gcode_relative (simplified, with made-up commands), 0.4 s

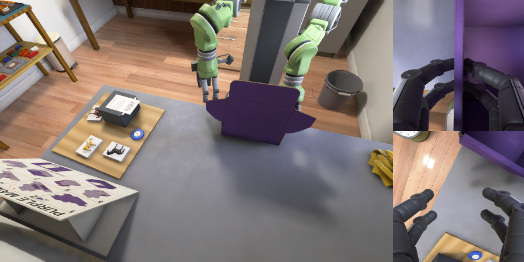R 564 -194 121, 0 0 -100, 87 50 0, 69, tips 18 -43 147, 18 42 147, -18 42 146, -18 -43 147. L 569 105 42, 38 8 -92, 3 -100 -8, 4, tips 19 12 144, 18 -9 143, -18 -8 143, -18 13 144. Base. Camera 1114 -32 645, -55 -22 -81, -31 95 -4

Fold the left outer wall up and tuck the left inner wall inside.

T1 G91 G1 X0.0 Y0.6 Z0.5 A0.0 B0.0 C0.0 S69.3
T2 G91 G1 X-0.6 Y0.4 Z-2.3 A0.0 B0.0 C0.0 S0.5
T2 M100 (index) 0.0 1.0 -1.0
T2 M100 (ring) 0.0 -0.9 -0.6
